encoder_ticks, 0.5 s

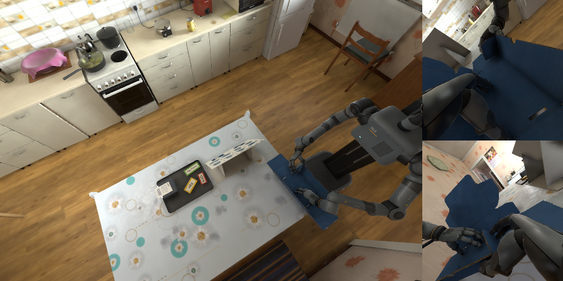R joints -17 16 -9 118 74 -38 21, 488 -91 55, 14 97 -22, 99 -14 0, 63, tips 17 7 124, 27 86 125, 6 86 125, -16 86 121. L joints 31 35 -34 95 70 -70 -46, 568 92 18, 8 1 -100, -12 99 0, 96, tips 17 13 122, 29 -106 123, 6 -107 124, -18 -107 121. Torso joints 595. Base. Camera 1182 34 1403, -13 -43 -89, -90 42 -7
1857,2231,1941,3388,2894,1613,2285,63,17,7,124,27,86,125,6,86,125,-16,86,121,2403,2450,1657,3134,2840,1253,1523,96,17,13,122,29,-106,123,6,-107,124,-18,-107,121,595,0,0,2048

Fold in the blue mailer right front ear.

1862,2235,1971,3374,2904,1624,2289,58,17,13,123,27,85,125,6,85,125,-16,82,121,2410,2447,1643,3120,2830,1244,1530,96,18,13,122,29,-106,123,6,-103,126,-18,-107,121,594,0,0,2048
